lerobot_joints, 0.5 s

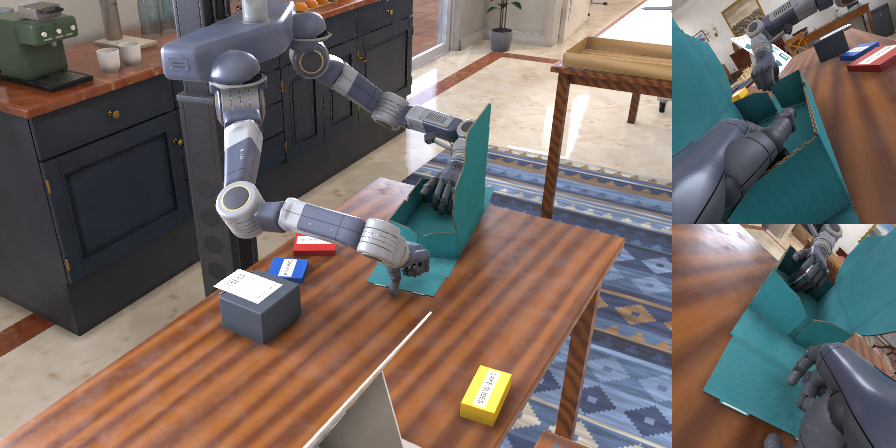R joints 60 65 -72 53 107 -90 -93, 505 -344 769, 4 18 -98, 16 97 18, 35, tips 15 12 113, 15 81 114, 6 43 74, -10 40 66, -21 39 59. L joints 29 54 -68 61 109 -71 -68, 502 8 770, -18 -41 -89, -10 91 -40, 0, tips 60 -93 84, 23 -58 116, 5 -61 121, -12 -57 115, -31 -56 103. Torso joints 460. Base. Camera 821 -1569 1596, -31 82 -48, 94 34 -3
{"right_j1.pos": 60.0, "right_j2.pos": 64.9, "right_j3.pos": -71.5, "right_j4.pos": 52.7, "right_j5.pos": 106.6, "right_j6.pos": -90.0, "right_j7.pos": -92.6, "right_grip.pos": 36, "right_thumb_x.pos": 14.7, "right_thumb_y.pos": 12.5, "right_thumb_z.pos": 113.1, "right_index_x.pos": 15.1, "right_index_y.pos": 81.1, "right_index_z.pos": 114.5, "right_middle_x.pos": 6.2, "right_middle_y.pos": 43.2, "right_middle_z.pos": 74.3, "right_ring_x.pos": -10.0, "right_ring_y.pos": 40.0, "right_ring_z.pos": 65.8, "right_little_x.pos": -21.0, "right_little_y.pos": 38.6, "right_little_z.pos": 59.2, "left_j1.pos": 28.9, "left_j2.pos": 53.7, "left_j3.pos": -68.4, "left_j4.pos": 61.2, "left_j5.pos": 109.1, "left_j6.pos": -71.4, "left_j7.pos": -67.6, "left_grip.pos": 0, "left_thumb_x.pos": 59.9, "left_thumb_y.pos": -93.4, "left_thumb_z.pos": 83.9, "left_index_x.pos": 22.6, "left_index_y.pos": -58.1, "left_index_z.pos": 115.9, "left_middle_x.pos": 5.4, "left_middle_y.pos": -60.8, "left_middle_z.pos": 120.7, "left_ring_x.pos": -11.8, "left_ring_y.pos": -56.8, "left_ring_z.pos": 115.2, "left_little_x.pos": -31.5, "left_little_y.pos": -55.7, "left_little_z.pos": 103.3, "t1.pos": 459.7, "forward.pos": 0.0, "left.pos": 0.0, "turn_left.pos": 0.0}

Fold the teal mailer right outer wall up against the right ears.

{"right_j1.pos": 59.5, "right_j2.pos": 64.4, "right_j3.pos": -71.5, "right_j4.pos": 51.8, "right_j5.pos": 106.8, "right_j6.pos": -89.9, "right_j7.pos": -93.2, "right_grip.pos": 39, "right_thumb_x.pos": 14.9, "right_thumb_y.pos": 10.2, "right_thumb_z.pos": 112.8, "right_index_x.pos": 15.1, "right_index_y.pos": 82.5, "right_index_z.pos": 113.2, "right_middle_x.pos": 6.2, "right_middle_y.pos": 43.2, "right_middle_z.pos": 74.4, "right_ring_x.pos": -9.5, "right_ring_y.pos": 40.0, "right_ring_z.pos": 65.9, "right_little_x.pos": -21.3, "right_little_y.pos": 38.8, "right_little_z.pos": 59.8, "left_j1.pos": 27.9, "left_j2.pos": 53.2, "left_j3.pos": -68.9, "left_j4.pos": 59.3, "left_j5.pos": 108.7, "left_j6.pos": -71.8, "left_j7.pos": -67.9, "left_grip.pos": 0, "left_thumb_x.pos": 59.9, "left_thumb_y.pos": -93.3, "left_thumb_z.pos": 84.0, "left_index_x.pos": 22.6, "left_index_y.pos": -57.5, "left_index_z.pos": 115.8, "left_middle_x.pos": 5.2, "left_middle_y.pos": -60.2, "left_middle_z.pos": 122.5, "left_ring_x.pos": -11.8, "left_ring_y.pos": -55.7, "left_ring_z.pos": 116.7, "left_little_x.pos": -31.5, "left_little_y.pos": -56.2, "left_little_z.pos": 103.2, "t1.pos": 458.2, "forward.pos": 0.0, "left.pos": 0.0, "turn_left.pos": 0.0}
